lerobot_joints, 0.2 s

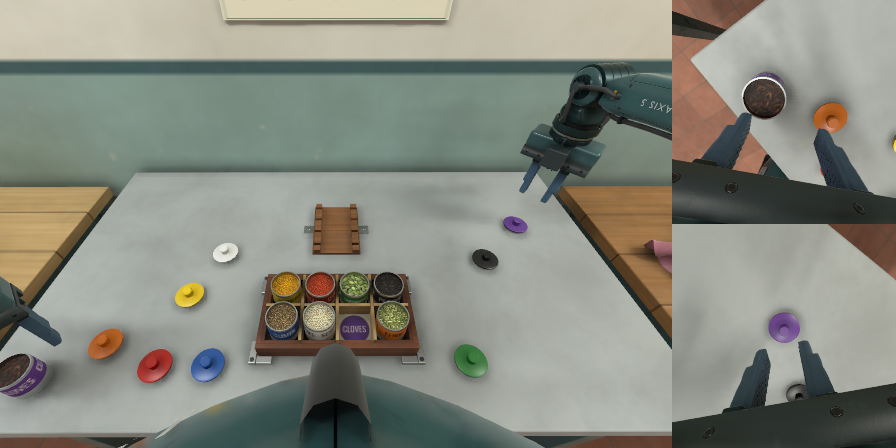R joints 95 43 -109 52 -77 80 -128, 586 -406 104, 0 0 -100, -70 -71 0, 32. L joints 100 106 -110 128 -98 83 -111, 267 428 83, 0 -2 -100, 71 -71 1, 68. Torso joints 421. Base. Head 0 46. Camera 110 0 500, 70 0 -72, 0 -100 0
{"right_j1.pos": 94.8, "right_j2.pos": 42.8, "right_j3.pos": -108.9, "right_j4.pos": 52.0, "right_j5.pos": -77.3, "right_j6.pos": 79.9, "right_j7.pos": -127.7, "right_grip.pos": 29, "left_j1.pos": 100.4, "left_j2.pos": 105.7, "left_j3.pos": -110.4, "left_j4.pos": 128.4, "left_j5.pos": -97.8, "left_j6.pos": 83.4, "left_j7.pos": -111.3, "left_grip.pos": 62, "t1.pos": 420.9, "forward.pos": 0.0, "left.pos": 0.0, "turn_left.pos": 0.0, "pan.pos": -0.1, "tilt.pos": 45.9}

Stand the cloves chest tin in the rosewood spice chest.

{"right_j1.pos": 95.0, "right_j2.pos": 42.8, "right_j3.pos": -108.9, "right_j4.pos": 52.0, "right_j5.pos": -77.4, "right_j6.pos": 80.1, "right_j7.pos": -127.7, "right_grip.pos": 29, "left_j1.pos": 98.8, "left_j2.pos": 107.8, "left_j3.pos": -109.4, "left_j4.pos": 124.4, "left_j5.pos": -98.0, "left_j6.pos": 82.5, "left_j7.pos": -117.5, "left_grip.pos": 62, "t1.pos": 419.6, "forward.pos": 0.0, "left.pos": 0.0, "turn_left.pos": 0.0, "pan.pos": 0.0, "tilt.pos": 45.9}
